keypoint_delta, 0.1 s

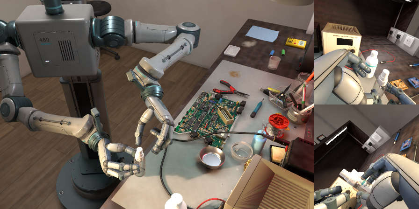R -54 585 446, 98 -2 -22, -22 0 -98, 24, tips 16 28 122, 24 67 123, 6 67 123, -8 29 64, -17 31 57. L -24 549 478, -41 63 -66, -83 4 56, 40, tips 15 -20 122, 24 -75 123, 7 -75 123, -9 -32 79, -18 -32 70. Camera 694, 0 65 76, 100 0 0

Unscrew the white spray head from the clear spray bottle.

R497499481498500523514500551t502529487i498483495m499486494r500500498l501500501 L523509494479485514463488508t500500500i500499500m500500500r500500499l500500501
